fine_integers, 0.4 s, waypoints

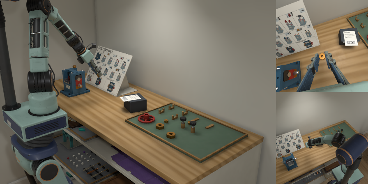R 515 274 211, 56 -1 -83, -4 -100 -1, 24. Base. Camera -521 -1400 830, 59 72 -36, 77 -63 -1
51497,27373,21114,-29995,595,-9217,2439,0,0,0

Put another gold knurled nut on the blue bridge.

47193,41201,23500,-29095,-2244,-9788,1463,2,2,0
